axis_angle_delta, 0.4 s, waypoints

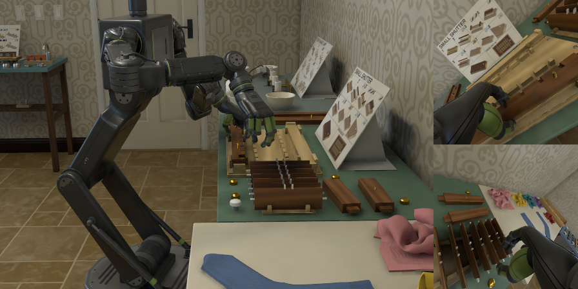R 537 -400 155, 0 0 -100, 77 -64 0, 32, tips 15 24 124, 24 70 125, 6 70 125, -10 40 67, -21 39 59. L 382 -25 41, 1 2 -100, -97 -25 -2, 34, tips 16 -22 124, 24 -71 125, 7 -71 125, -10 -43 56, -22 -41 51. Base. Camera 803 -1794 588, -26 92 -30, 96 27 -2

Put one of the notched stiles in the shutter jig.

right position: 0.0 0.0 0.0; gripper: 3.2; thumb: 0.0 0.0 0.0; index: 0.0 0.0 0.0; middle: 0.0 0.0 0.0; ring: 0.0 0.0 0.0; little: -0.1 0.0 0.0
left position: 0.1 -0.1 -0.2; rotation: -0.31 0.95 0.01 1.5; gripper: 2.0; thumb: 0.1 -2.4 -0.6; index: -0.1 1.0 -0.2; middle: -0.1 1.2 -0.4; ring: 0.0 0.0 0.0; little: 0.1 0.1 0.1
base: 0.0 0.0 0.0
